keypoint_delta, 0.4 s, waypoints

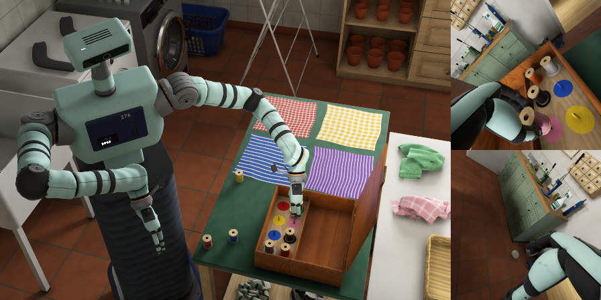R -275 1279 950, 0 100 0, 39 0 -92, 81, tips 13 -10 103, 18 89 104, 3 90 105. L 171 1441 1168, -1 100 0, -4 0 100, 25, tips 13 -20 105, 18 -58 105, 3 -58 105. Base. Camera 1550, -4 69 72, 100 5 0

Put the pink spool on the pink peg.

R500500500501500500501500500 L502505498500499486499499515t499489497i500507499m500505499 B500500500
